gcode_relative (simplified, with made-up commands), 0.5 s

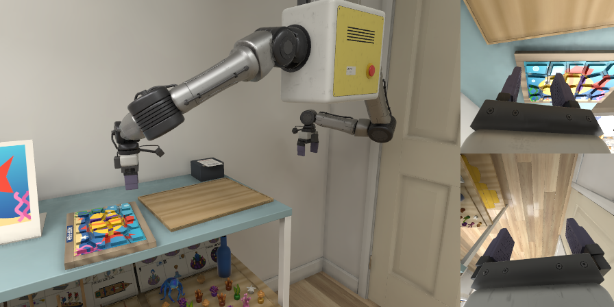R 338 -355 940, 0 0 -100, 0 -100 0, 94. L 399 527 965, 0 0 -100, -91 41 0, 54. Base. Camera -565 893 1287, 75 -62 -23, -64 -77 -2

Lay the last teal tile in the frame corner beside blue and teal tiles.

T2 G91 G1 X-25.7 Y-79.2 Z12.1 A-0.1 B0.0 C-6.1 S53.8
